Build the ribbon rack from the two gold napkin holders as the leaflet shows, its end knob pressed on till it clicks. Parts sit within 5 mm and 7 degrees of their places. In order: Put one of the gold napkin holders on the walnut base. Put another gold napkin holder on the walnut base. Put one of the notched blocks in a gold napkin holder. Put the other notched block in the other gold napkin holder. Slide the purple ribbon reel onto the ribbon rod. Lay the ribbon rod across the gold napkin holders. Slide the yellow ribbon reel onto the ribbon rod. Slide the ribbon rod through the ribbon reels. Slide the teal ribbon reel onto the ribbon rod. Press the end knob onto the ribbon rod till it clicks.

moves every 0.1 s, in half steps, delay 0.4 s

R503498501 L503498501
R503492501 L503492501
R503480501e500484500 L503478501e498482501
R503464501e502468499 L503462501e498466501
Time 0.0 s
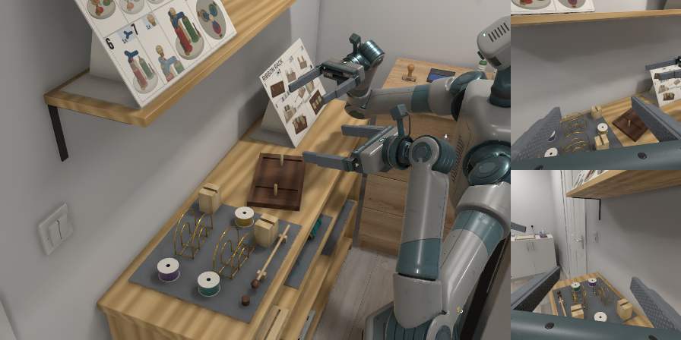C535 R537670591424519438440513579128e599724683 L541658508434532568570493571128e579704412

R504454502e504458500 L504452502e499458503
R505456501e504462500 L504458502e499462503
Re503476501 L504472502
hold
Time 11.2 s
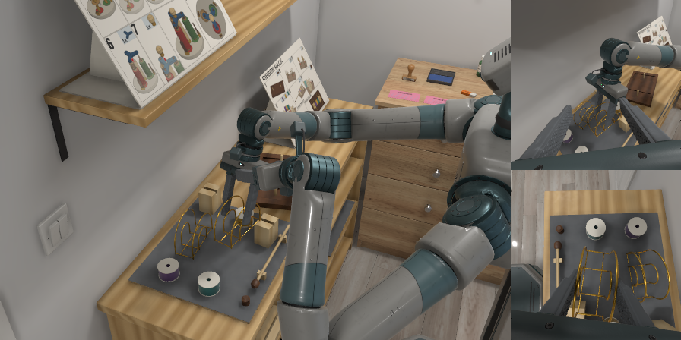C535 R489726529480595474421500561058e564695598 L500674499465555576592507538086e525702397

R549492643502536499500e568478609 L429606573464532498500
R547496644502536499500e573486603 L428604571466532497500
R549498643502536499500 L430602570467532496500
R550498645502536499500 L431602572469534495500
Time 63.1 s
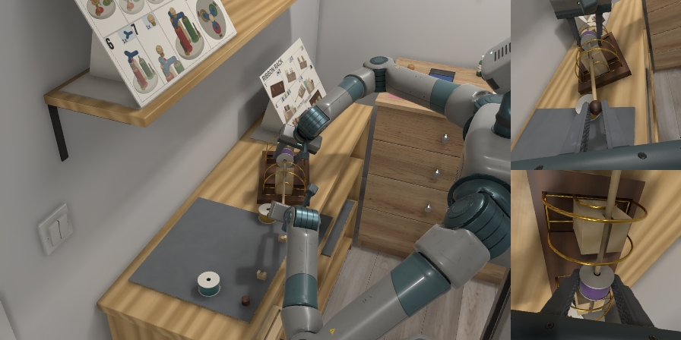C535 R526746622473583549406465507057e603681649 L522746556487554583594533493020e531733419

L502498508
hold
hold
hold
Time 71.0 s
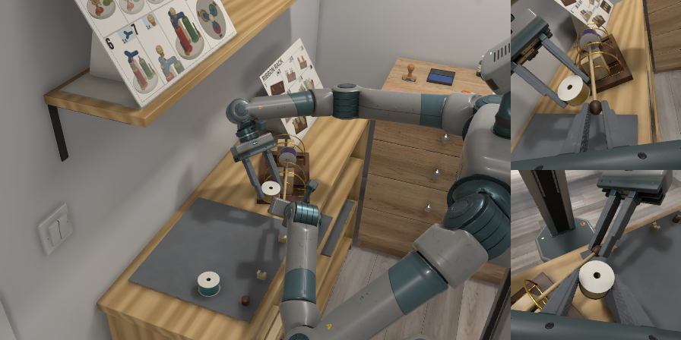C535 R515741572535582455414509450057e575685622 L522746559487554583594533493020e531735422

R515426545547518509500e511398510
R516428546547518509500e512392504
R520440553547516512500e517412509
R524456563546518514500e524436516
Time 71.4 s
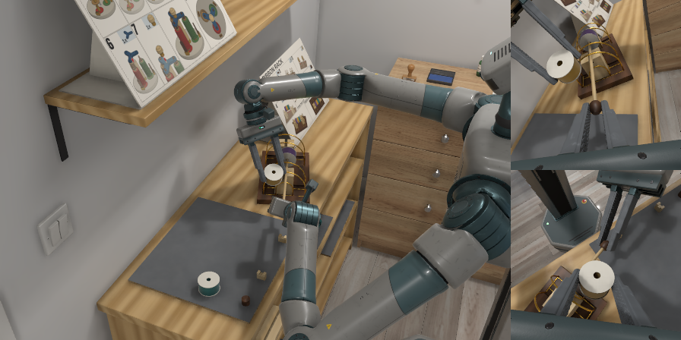C535 R516730579526593475409515461057e578672627 L522746559487554583594534493020e531735422

R527476572544518518500e533456527
R528490579541518522500e539466535
R531498582540518525500
R530504580539518526500
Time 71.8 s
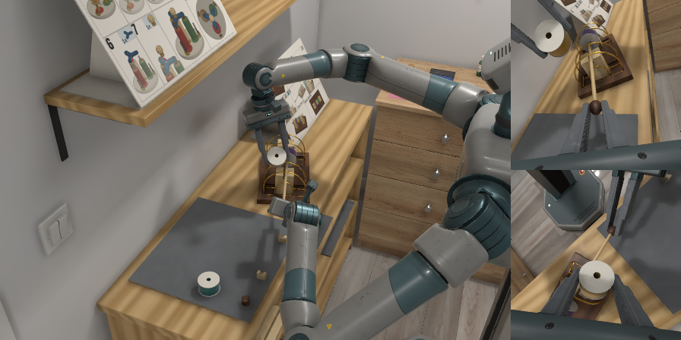C535 R519719587519598498405518475057e582657630 L522746559487554583594534493020e531735422

R531510579540518527500
R530514578538518528500
R528520574538518528500
R527524572536518529500
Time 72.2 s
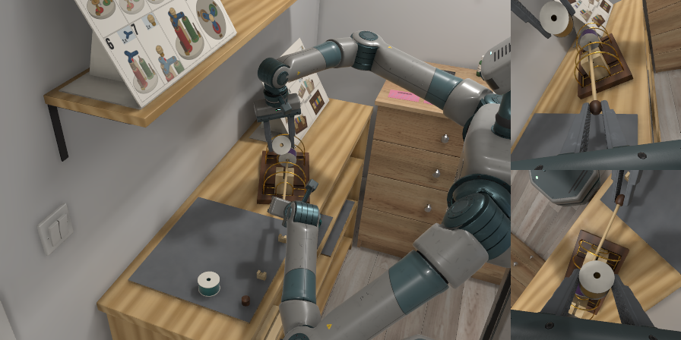C535 R523718600508598520401510488057e589652636 L522746559487554583594534493020e531734422

R526528571537516531500
R525532569537516531500
R524536567537516531500
R523536561535514531500
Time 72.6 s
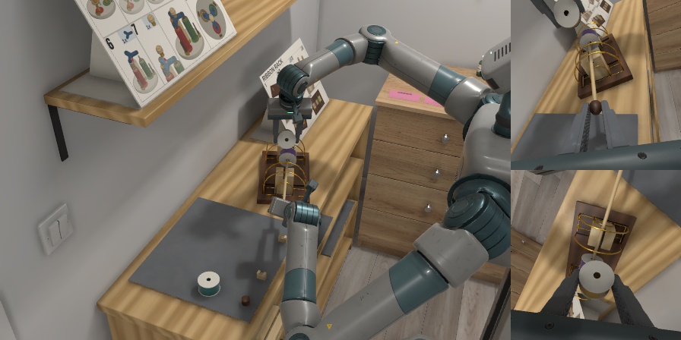C535 R528721614494591542400494500057e595652641 L522746559487554583594534493020e531734422

R521532550528512527500e508524509
R516526539522510522500e502510503
R512516523e500498500
hold
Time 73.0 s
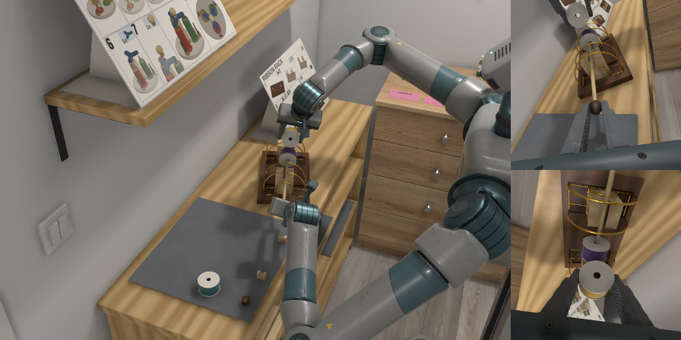C535 R531726624485580558403478506057e598655645 L522746559487554583594534493020e531734422

hold
R503498501501500502500
hold
hold
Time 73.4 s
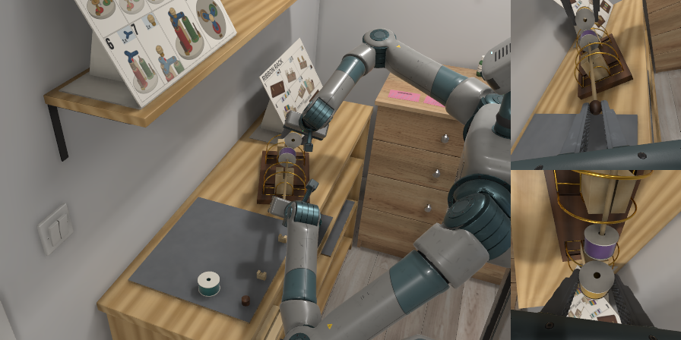C535 R533730630480570568406466507057e599656645 L522746559487554583594534493020e531735422

R502498499
R497508499
R488528500502500499500
R481548500
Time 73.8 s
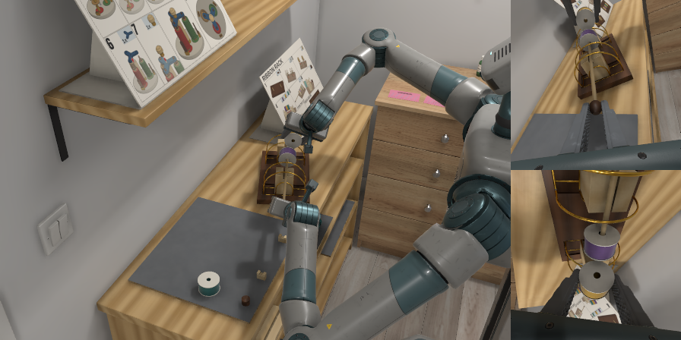C535 R533730630479570568407465507057e599656645 L522746559487554583594534493020e531735422

R475562501
R475566501
R478562502
R484548500
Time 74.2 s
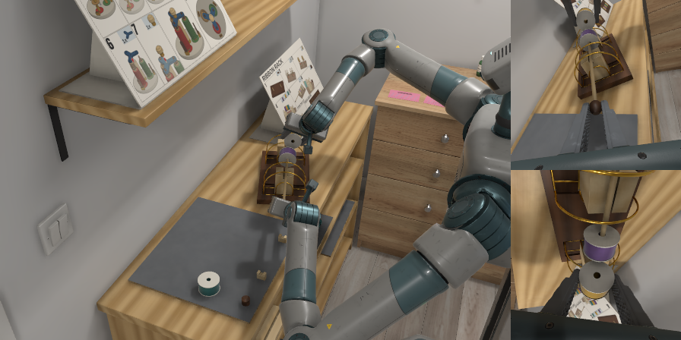C535 R532734630480570569406466507057e597658644 L522746559487554583594534493020e530735422

R490530499
R496512498 L503498501
hold
hold
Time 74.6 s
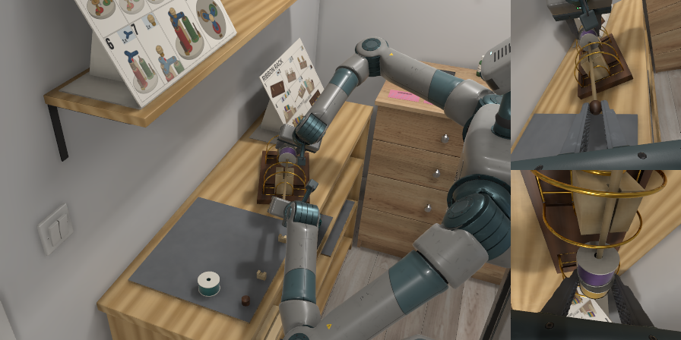C535 R528743631480569569406466507057e594665642 L522746559487554583594534493020e530735422

hold
R502496499
R502496499497500499500 L503498501
R500496493 L503498505
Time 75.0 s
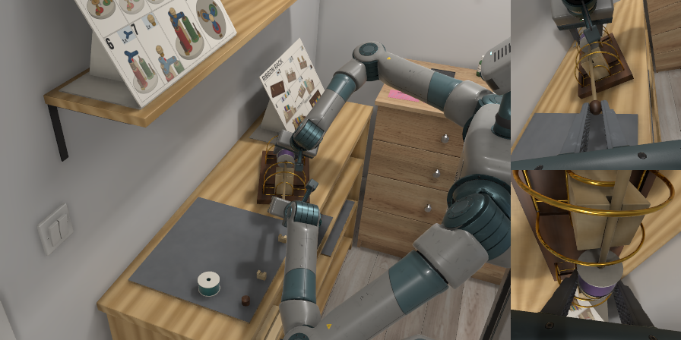C535 R527746631480569569406466507057e593666642 L522746559486554583594534493020e530735423

R499496487 L503498510
R499496479 L503498510
R500498477
R499498471
R499498463 L504496507
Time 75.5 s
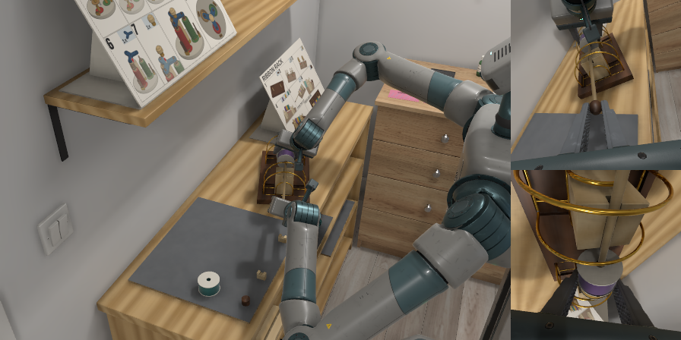C535 R527746630480570568406466507057e593666642 L522746560486554583594534493020e530735423

R498498457
R498500457
R497498464
hold
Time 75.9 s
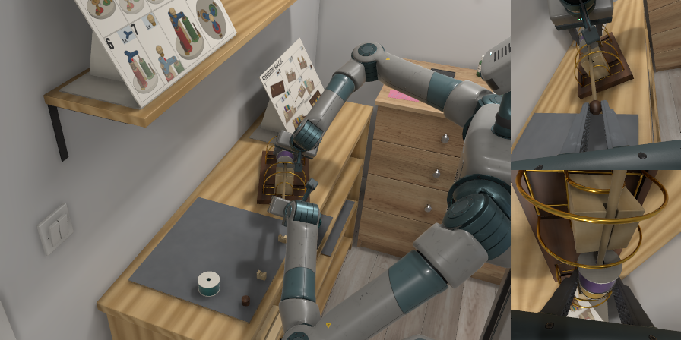C535 R527746628480570569406466508057e591666640 L522746559486555582594534493021e530735423

R500496477
hold
hold
hold
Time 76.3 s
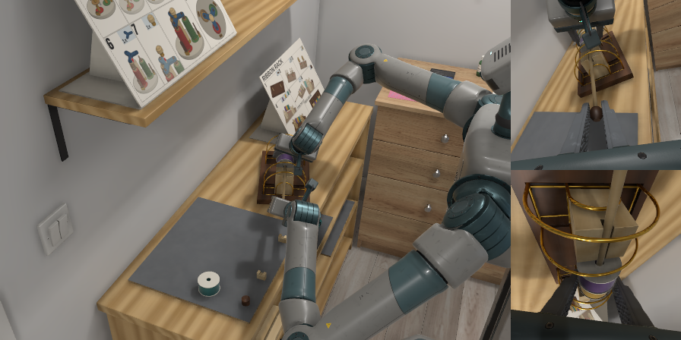C535 R526746625481569569406466508057e589667639 L522746559486556582594534493021e530734423

R501498495
R504498507 L507496515
R507498519 L506496517503502501500
R508498528 L506496517498502501500
R508498528 L505498516
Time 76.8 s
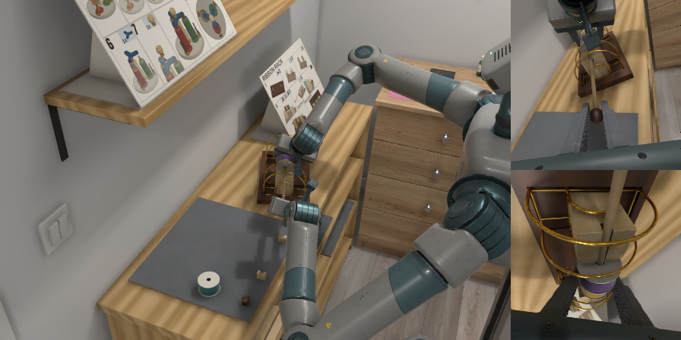C535 R526746624481570569406466508057e589667639 L522746559486555582594534493020e530734423

R507498526 L504498511494500501500
R506498517 L502500508494500501500
R504498511 L504498507494500501500
L503498505496500500500
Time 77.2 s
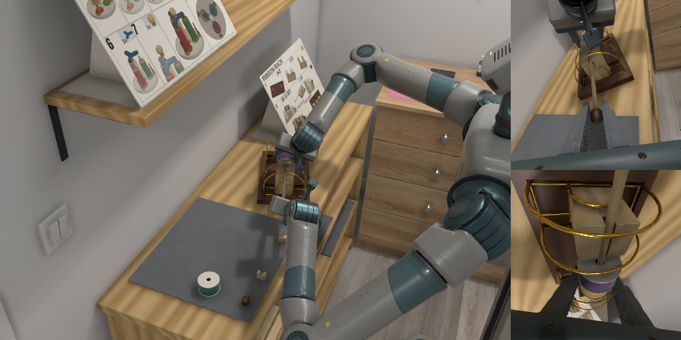C535 R527746627480570568406466507057e592666641 L522746562486555582594534493020e530735426

L501500502496498500500
hold
L502500499
L502498499497500499500
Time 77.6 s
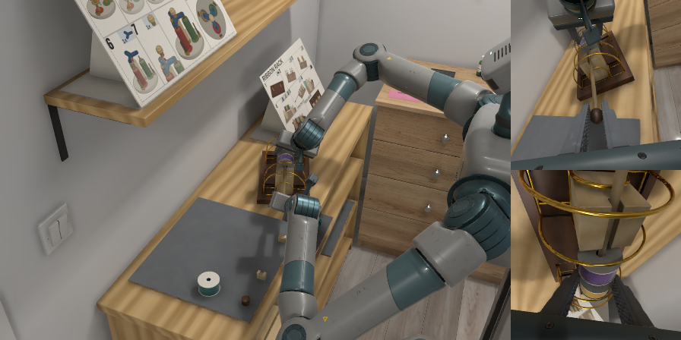C535 R527746630480570568406466507057e594666643 L522746563486558580594534492020e528734429

hold
hold
hold
R501498490 L503500505
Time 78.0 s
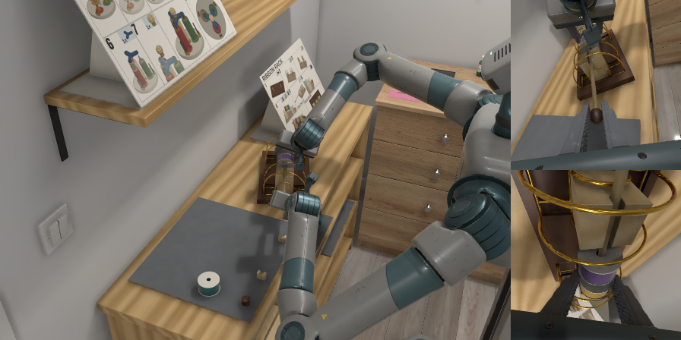C535 R527746631480570568406466507057e594666643 L522746563485559579594534492020e528734430

R499500482503500501500 L503500510
R498500473 L503500510
R499500471
R498498466
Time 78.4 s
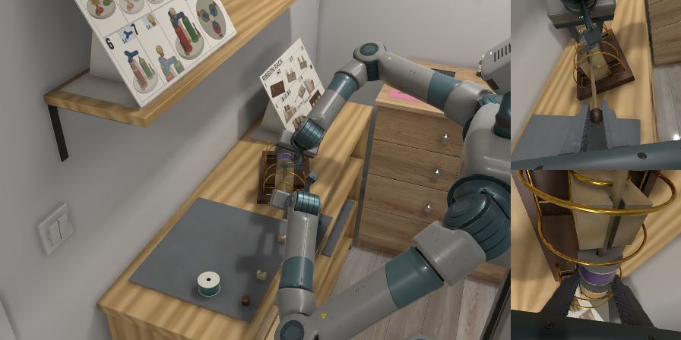C535 R527746630480570568406466507057e594666643 L522746564485559579594534492020e528734430

R499498463 L503498501
R500500472
R501500483
hold
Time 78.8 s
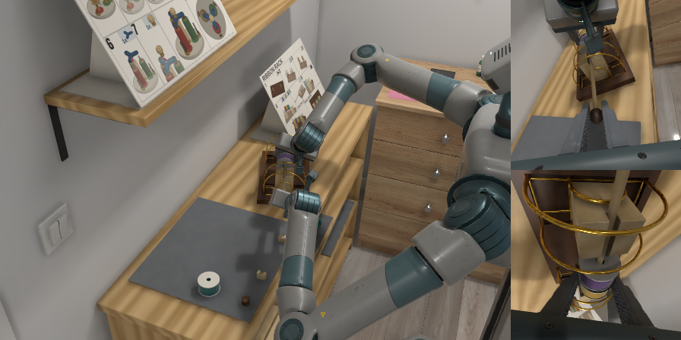C535 R527747626480570569406466507057e591667640 L522746565485560579594534492020e528734432

hold
R502498499
hold
L502498499500500500514
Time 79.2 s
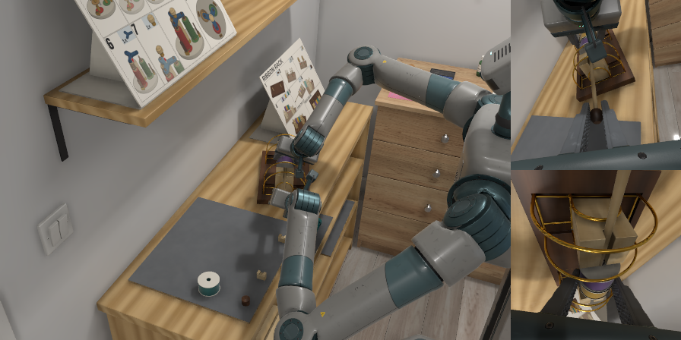C535 R527747623480569569406466507057e589668638 L522746565485560579594534492020e528734432

hold
hold
hold
L502498496503502501500
L502498487507504500500e504496472
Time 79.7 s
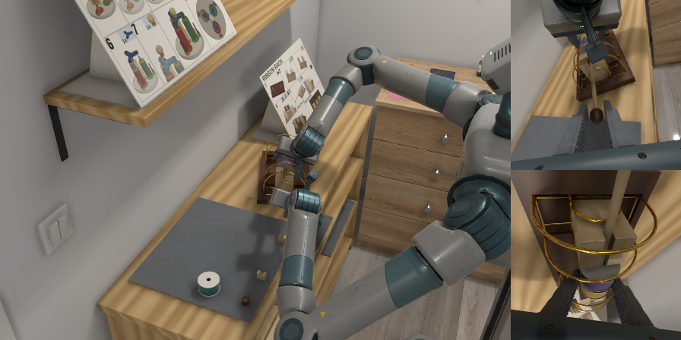C535 R527747622480570569406466507057e589668638 L522746565485560579594534492034e528734432

L500498481512504500500e509498457
L499496475513506499500
L501496478513504499500
hold
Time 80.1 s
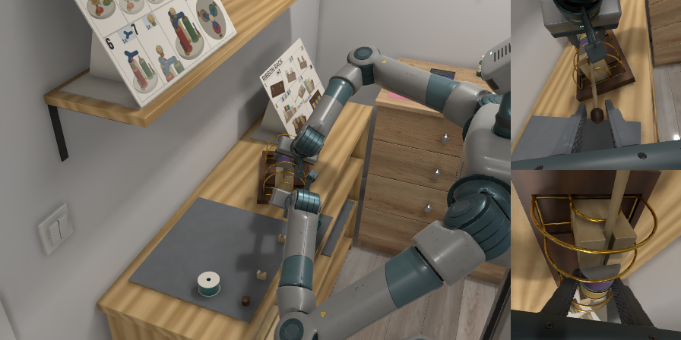C535 R527747623480570569406466507057e589668638 L522746564486559580594534492034e528734431

L503498493
hold
L502498499500500500466
hold
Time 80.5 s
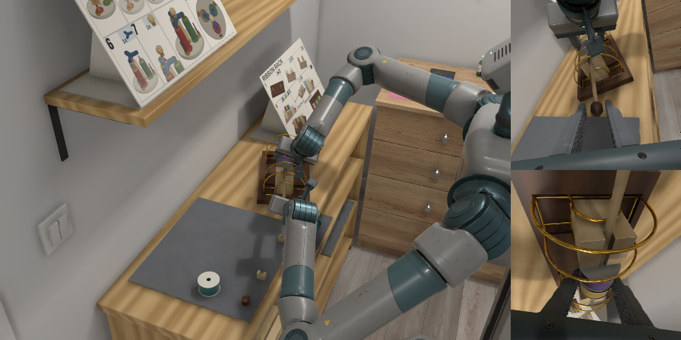C535 R527747622480570569406466507057e589667638 L522746561488553584594534492034e530734423

hold
hold
hold
hold
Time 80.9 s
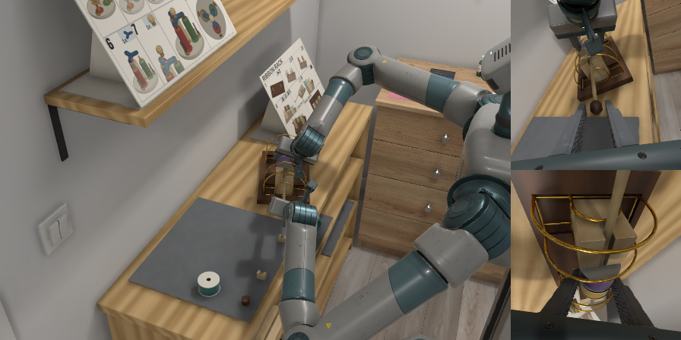C535 R527747622480570569406466507057e589667638 L522746561488553584594534492020e530734423

hold
R503498501500500500515
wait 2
R502498499
R503494498
R508478493
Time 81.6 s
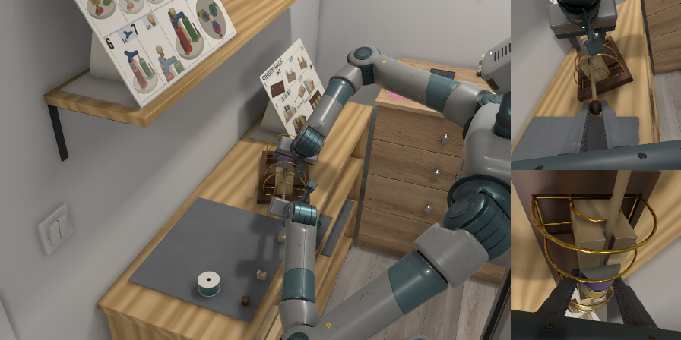C535 R527747623480570569406466507072e589667638 L522746561488553584594534492020e530734423

R515458486
R520434474497498502500e503448498
R517418462491498501512e501420490
R501416439482498501500e498416485
